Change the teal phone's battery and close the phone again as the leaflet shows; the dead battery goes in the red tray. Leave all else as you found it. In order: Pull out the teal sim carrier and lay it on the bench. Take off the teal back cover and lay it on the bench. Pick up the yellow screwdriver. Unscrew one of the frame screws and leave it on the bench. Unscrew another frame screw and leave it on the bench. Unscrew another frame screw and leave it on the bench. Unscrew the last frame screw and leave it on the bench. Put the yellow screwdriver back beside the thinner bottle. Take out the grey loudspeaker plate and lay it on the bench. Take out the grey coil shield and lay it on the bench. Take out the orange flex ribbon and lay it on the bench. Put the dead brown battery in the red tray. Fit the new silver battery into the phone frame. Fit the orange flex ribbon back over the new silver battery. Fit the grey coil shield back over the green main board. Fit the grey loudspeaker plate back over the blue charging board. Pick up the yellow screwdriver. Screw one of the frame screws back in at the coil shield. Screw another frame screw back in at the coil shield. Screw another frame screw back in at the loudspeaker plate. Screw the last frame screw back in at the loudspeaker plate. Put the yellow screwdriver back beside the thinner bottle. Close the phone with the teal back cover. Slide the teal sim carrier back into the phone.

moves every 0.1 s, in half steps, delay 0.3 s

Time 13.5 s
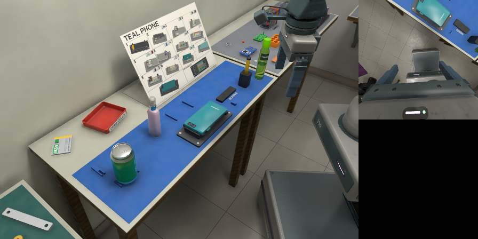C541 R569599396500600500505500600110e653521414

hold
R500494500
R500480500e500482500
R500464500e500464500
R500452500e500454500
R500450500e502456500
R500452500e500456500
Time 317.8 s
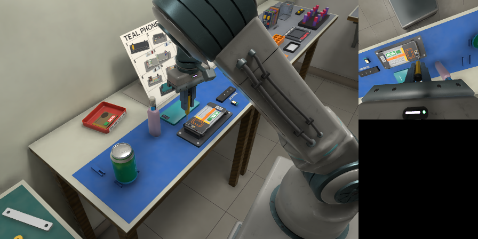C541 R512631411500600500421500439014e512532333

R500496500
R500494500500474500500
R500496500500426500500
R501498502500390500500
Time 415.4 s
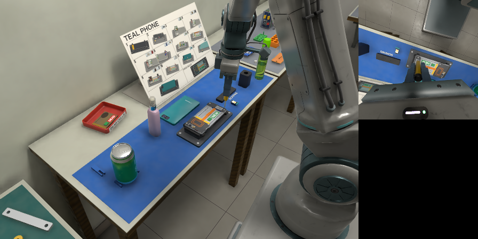C541 R542631427500600500496500400014e543516358

R500500500500374500500
R500500500501372502500
R500500500500372500500
R498500501500374500500
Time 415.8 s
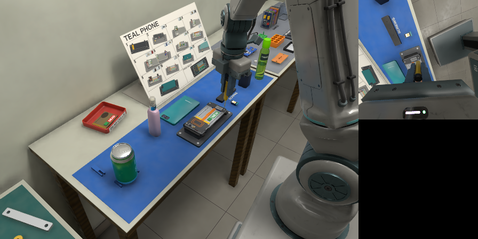C541 R542631427500600500576500435014e550515360

R498498501500374500500
R500500500501374502500
R500500500500374500500
R499500498500374500500
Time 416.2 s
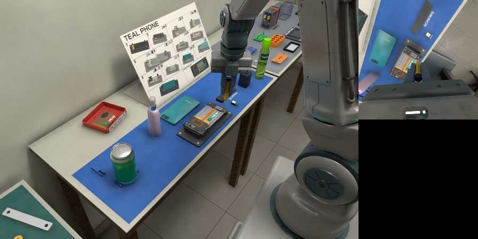C541 R542631427500600500598500518014e555514362

R499500498500374500500
R502500499500372500500
R500500500500372500500
R500500500498374501500
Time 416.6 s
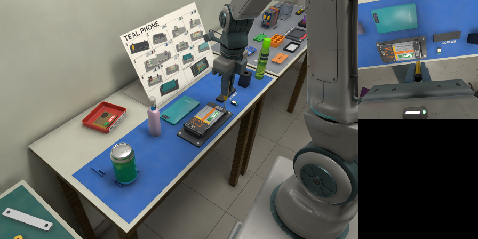C541 R542631427500600500547500588014e559513363

R500500500498374501500
R502500499501374502500
R502498499501374502500
R500498497501374502500
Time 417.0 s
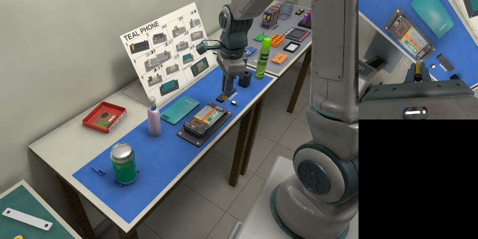C541 R542631427500600500450501587014e562513365

R500500500500380500500
R500506500500422500500
R500510500500476500500
R500508500500544500500
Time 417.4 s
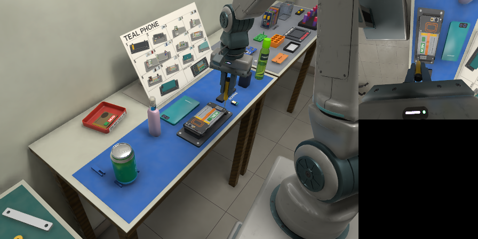C541 R542631426500600500404500527014e566513365

R498504501500596500500
R498504501500624500500
R498504501500628500500
R498504501500628500500
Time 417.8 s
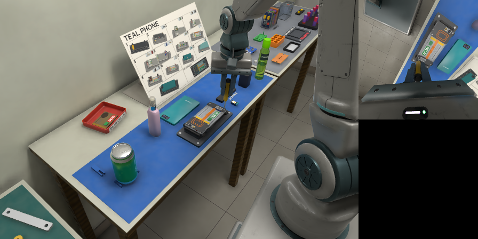C541 R542632426500600500403500525014e565513366

R498504501500630500500
R498504501500630500500
R498504501500630500500e474504494
R498504501500630500500
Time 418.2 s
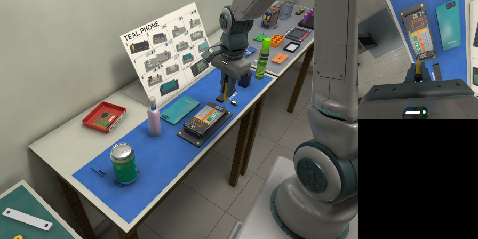C541 R542632427500600500468500595014e561513365

R500504500500630500500
R501504502500628500500
R501504502500628500500
R500504500499630498500
